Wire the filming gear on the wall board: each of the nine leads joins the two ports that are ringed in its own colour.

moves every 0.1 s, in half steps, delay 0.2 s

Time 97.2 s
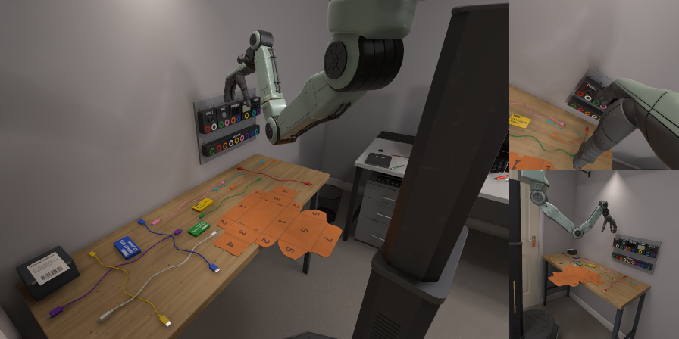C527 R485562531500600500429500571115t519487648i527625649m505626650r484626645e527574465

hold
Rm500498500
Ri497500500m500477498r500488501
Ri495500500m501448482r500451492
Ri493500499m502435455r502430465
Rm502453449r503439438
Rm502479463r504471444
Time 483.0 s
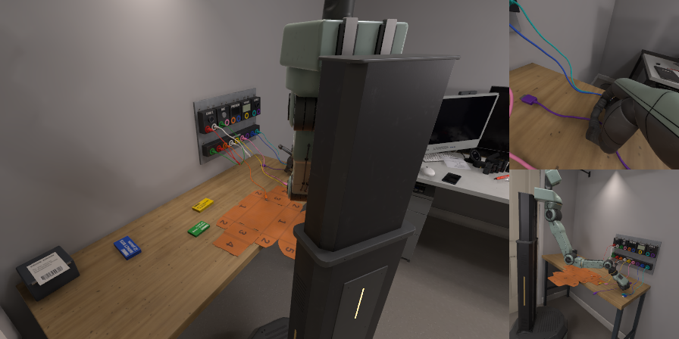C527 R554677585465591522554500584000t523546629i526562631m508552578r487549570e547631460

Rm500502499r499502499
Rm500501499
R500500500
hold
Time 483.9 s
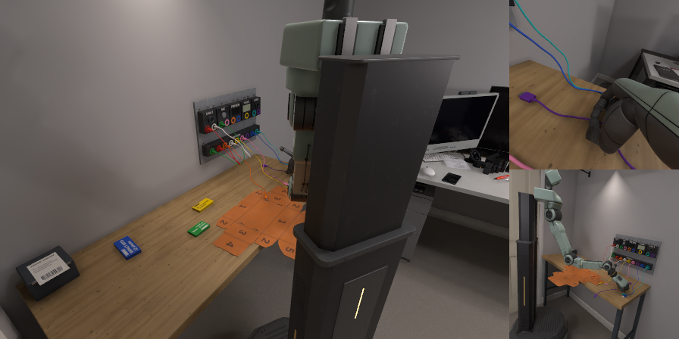C527 R555678585465591522554500584000t523546628i525563630m508553579r486550570e547632460

Rt500494500m499500506r500499505
Rt500497499
Ri500501499m500501503
Rt500500499
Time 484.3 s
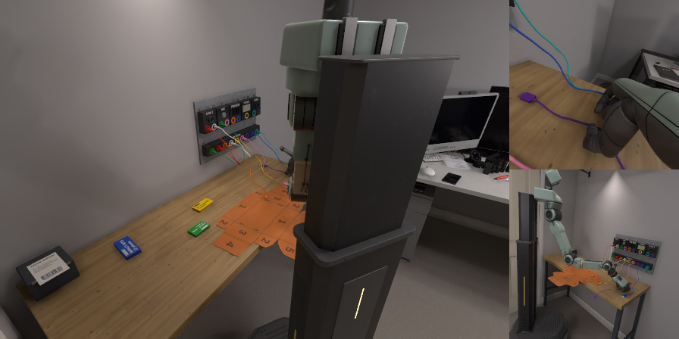C527 R555678585465591522554500584015t522532630i523580631m508552588r487548579e547632460

hold
R500492500
R496474502
R482466508
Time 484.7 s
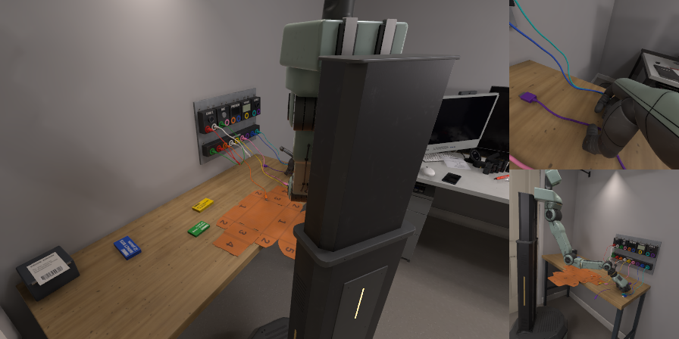C527 R555678585465591522554500584015t522532628i523581630m508552590r486549580e547632460

R459476523502500501500
R440488533
R432496536502500501500
R432498536503500503500
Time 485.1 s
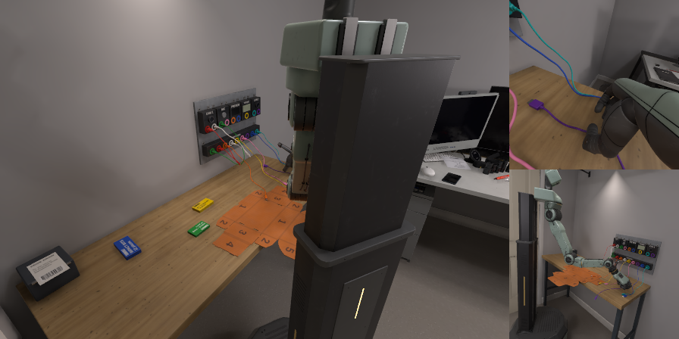C527 R549673588465591522554500584015t522532628i523581630m508552590r486549580e545630463

R434496536502500504500
R441496531
R451496526502500501500
R466498518
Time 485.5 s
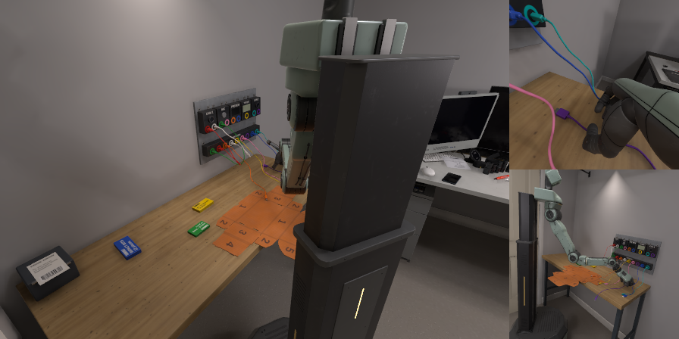C527 R534672596463590523554500584015t522532628i523581630m508552590r486549580e540626470

R483498507502500501500
hold
hold
hold
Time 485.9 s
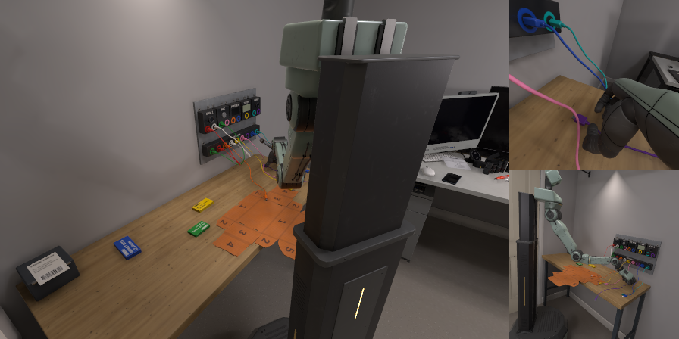C527 R527672599462590524554500584015t522532628i523581630m508552590r486549580e538624472

hold
R486510509500510500500
R474520517500518500500
R474526515500516500500
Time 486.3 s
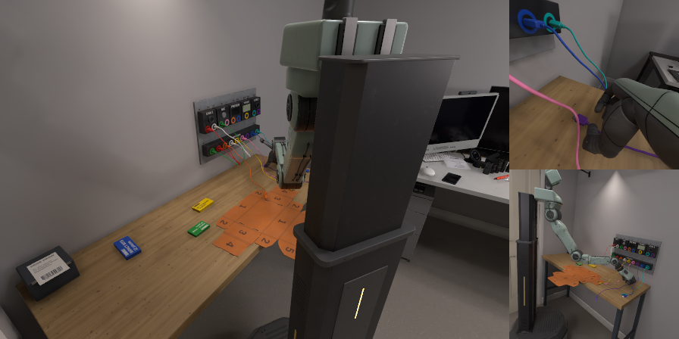C527 R527672600463589524555500584015t522532628i523581630m508552590r486549580e537624472

R483530507500512500500
R493528502
R499522502
R502512501
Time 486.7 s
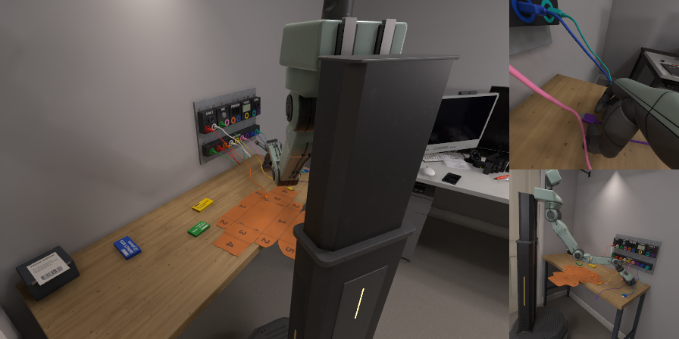C527 R523678602465589528563501577015t522532628i523581630m508552590r486549580e534622475

Rt500500501i500500501
hold
hold
Rt499503501i500498501
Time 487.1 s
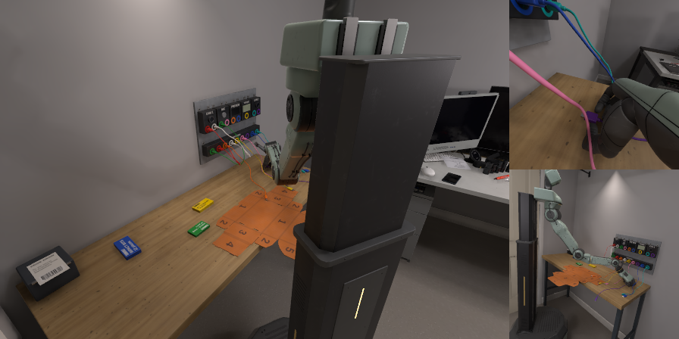C527 R523679603465589529564500577015t523532628i523580630m508552590r486549580e534621475

Rt499505501i500496501
Ri500495500
R500512497i500495500
Ri501495500
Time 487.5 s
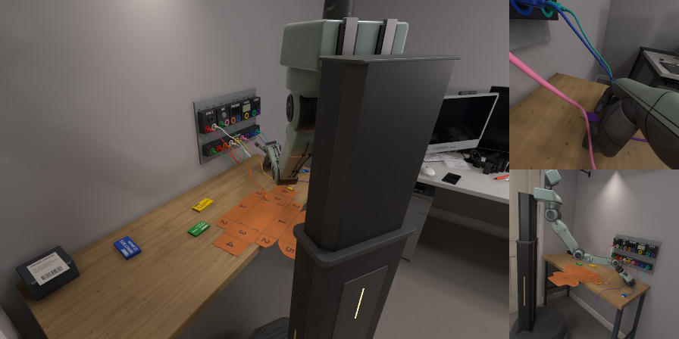C527 R523679603465589529564500577010t523535629i523577631m508552590r486549580e534621475

Rt499502500i501495500
Rt499500500i500499500
Rt500510496i502490495m500500498r500500499
Rt502522490i504479488m500499496r500500496
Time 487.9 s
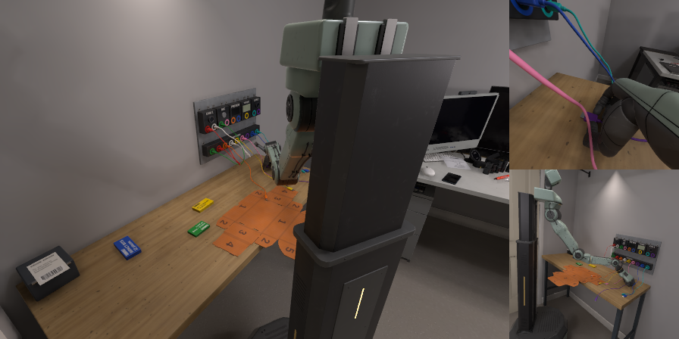C527 R523679603465589529564500577007t523536628i524572631m508552590r486549580e534622475

Rt503530483i506473481
Ri506473481m500500496r500500496
Rt503530483i506472481m500500496r500500497
Rm500500496r500500497
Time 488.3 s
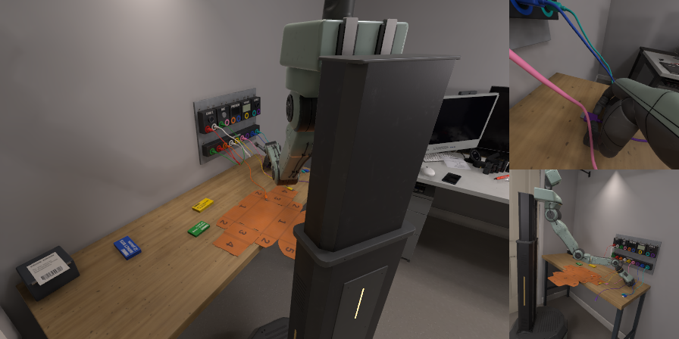C527 R523679603465589529564500577005t523538628i524572630m508551586r486549576e534622475

Rt503530482m500500496r500501497
hold
R507502498t503531482i506471480m500500496r500501497
R515486497498500499500
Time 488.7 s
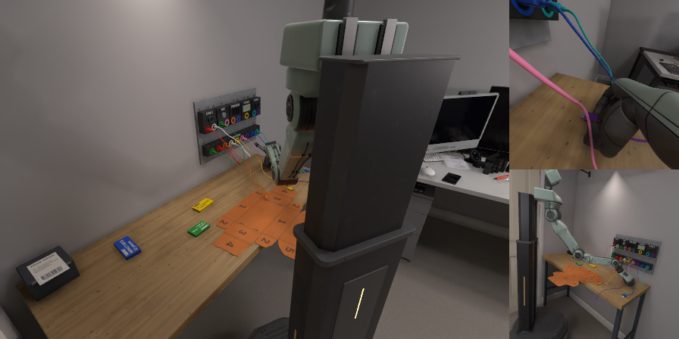C527 R523679603465589529564500577005t523538628i524572631m508552581r486549572e534622475

R524462497498500499500t503531481m500501497r500501497
R525436495t503527484i505472481m500501498r500501497
R521422491t503523487i505475484m500501497r500501497
R514416491t503520490i504478487m500501497r500501497
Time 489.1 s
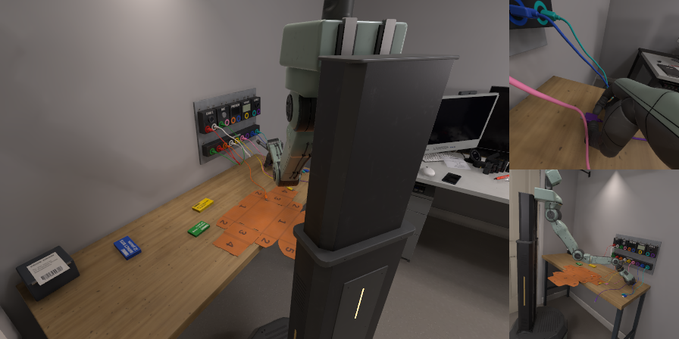C527 R527671602466590528564500577004t522539629i525572632m508552577r486551568e535623474

R502414494r500502499
R489414501t503523488i505476485m500501500r500501500
R473416506t504526485i506474482
R461420508t504529483i506471480
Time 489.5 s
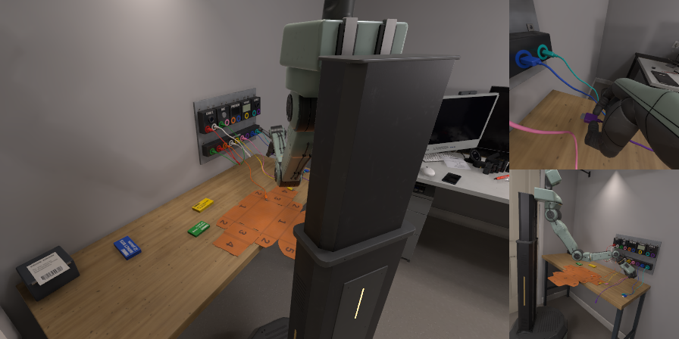C527 R528652601466590529564500577005t522539629i524572632m508554574r486552566e536622475

R453430512502500501500t505531480i507469477r500500501
R446440519t504528483i506472480
R445460524t504524487i505475484m500501499r500501499
R445482527t503520490i504479487m500501498r500501498
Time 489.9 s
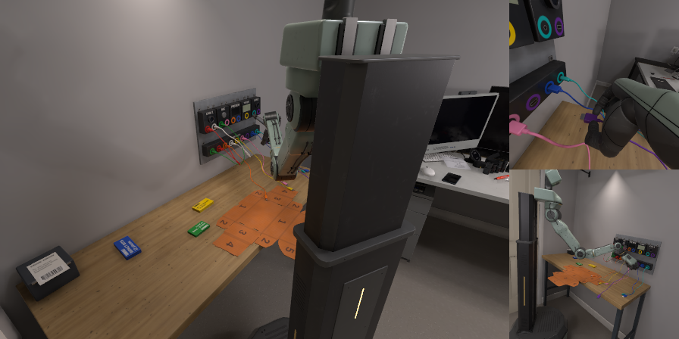C527 R518636604465589529564499577005t522539629i524572632m508554575r486552567e531617480

R448496526t503519490i504480488m500501499
R456502523t503517491i504482489r500499500
R471504515500500500500t503521489i504479487m500499501
R489502506
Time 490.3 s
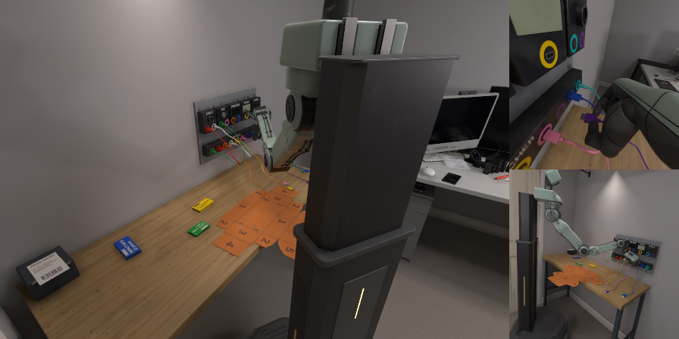C527 R507634609465589529564500577006t522538629i524572632m508555574r486553566e525610486

Rt502516492i503483490
Rt502516493m500500501
Rr500500501
hold
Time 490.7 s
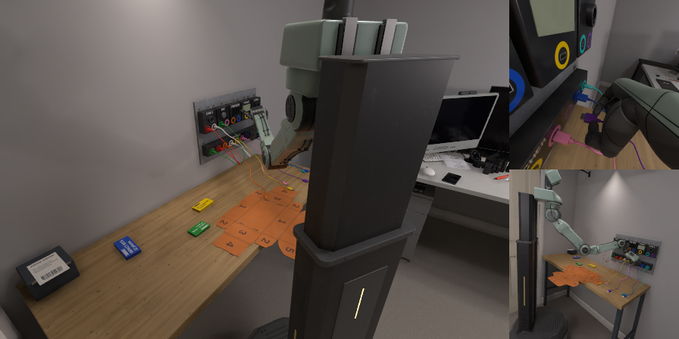C527 R505635610465589529564500577005t521538629i524572632m508554575r486552566e524609486

hold
hold
R485500511500502503500
R472498520502506504500
R474498517t503518491i504482489
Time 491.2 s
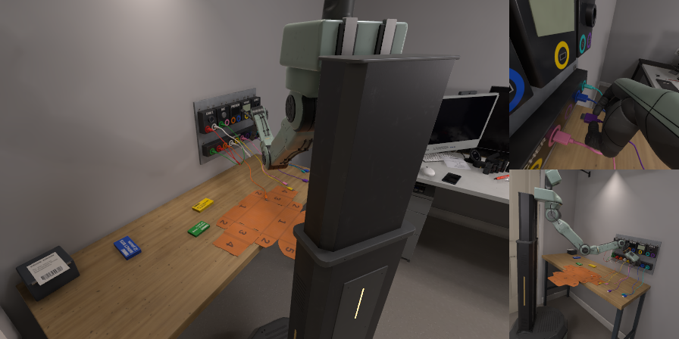C527 R504635611465589529564500577005t521538629i524572632m508554575r486552567e524609487

R485500508500502500500
R495498503t503516492i504483490
R499498502
Rt502516493
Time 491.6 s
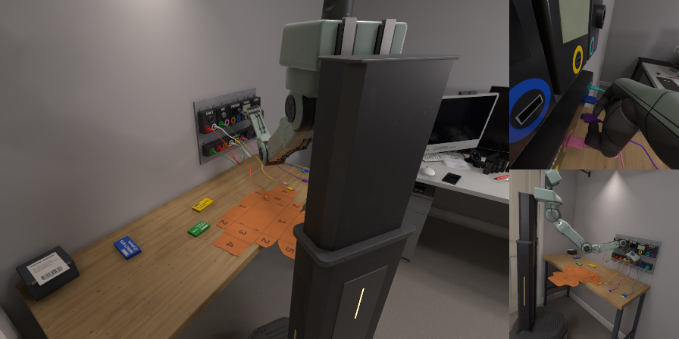C527 R500634614465589530566501575005t522539629i526571632m508554575r486552567e522606489

Rt502518491i496483490
Rt503516492i494486491
hold
Rt504518492i498483490
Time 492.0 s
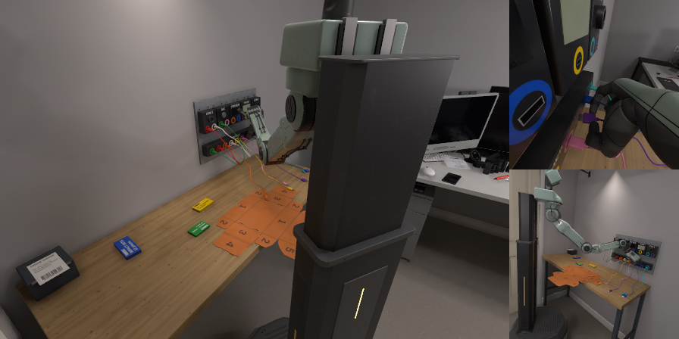C527 R500634614465588530566501575005t520539629i530570632m508554575r486552567e522606489

Rt503516493i500483491
hold
Ri504483490
hold
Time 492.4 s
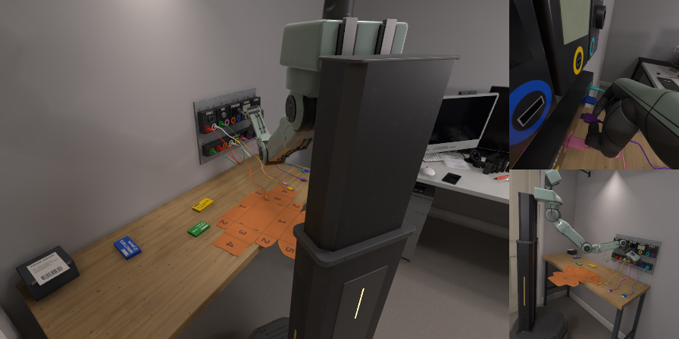C527 R500635614465588530566501575005t521538629i524571632m508554575r486552567e522606489

hold
Rt503518491i497483489
Rt503517492i494485491
hold
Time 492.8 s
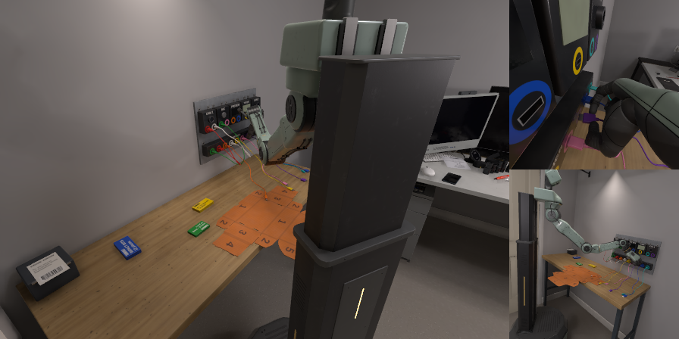C527 R500634614465588530566501575005t520538629i531570632m508554575r486552567e522606489

Ri504483490
hold
R499500502
R496500505t504518491i499482489
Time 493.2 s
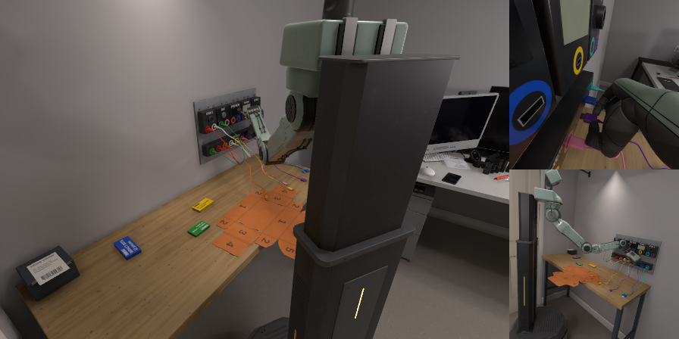C527 R500634614465589530566501575005t520539629i529571632m508554575r486552567e522606489

R495500506t504516492i497484490
R495500506t505519490i499481488
Rt504518491i501482489
R492502506t504521489i498480487
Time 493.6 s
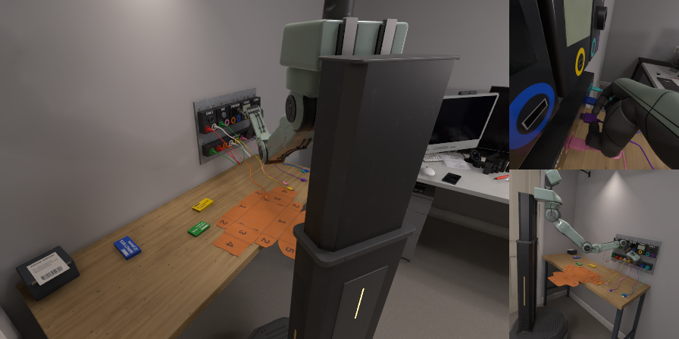C527 R500634614465588531566500575005t520539629i530570632m508554575r486552567e521605490

R493504505t505524487i503476484
R492502503t506527485i504474482
Rt506529483i506471479
Rt507532480i507469476
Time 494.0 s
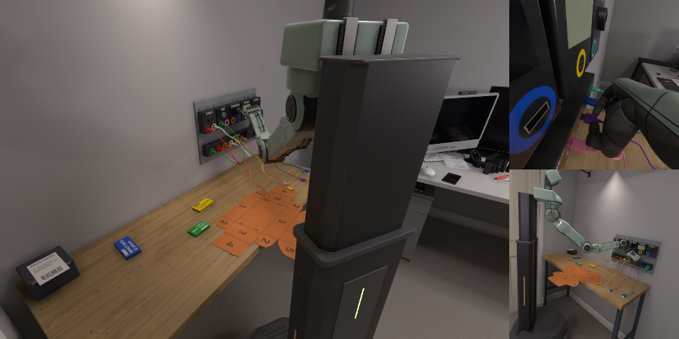C527 R500634615465588531566500575005t519538629i524571632m508554575r486552567e521604490

hold
R495502503i507469476
R493502505
R490500505500500500500
R488500505500502500500
